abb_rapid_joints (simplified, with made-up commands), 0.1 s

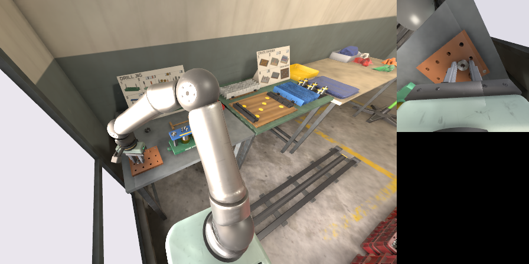R joints 3 33 46 107 -29 52 -99, 449 264 26, 0 0 -100, 41 91 0, 29. Torso joints 407. Base. Head -22 46. Camera 7 120 599, 64 -26 -72, -37 -93 0
MoveAbsJ [2.7,32.7,46.0,107.4,-29.3,52.5,-98.6], v10, fine, tool0;
g_MoveTo 29.3;
Set_torso [406.8];
Set_base [0.0,0.0,0.0];
Set_head [-21.8,46.0];

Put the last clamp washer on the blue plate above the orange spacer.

MoveAbsJ [2.7,32.8,46.0,107.3,-29.3,52.5,-98.7], v10, fine, tool0;
g_MoveTo 13.9;
Set_base [0.1,-0.1,0.0];
Set_head [-21.7,46.0];
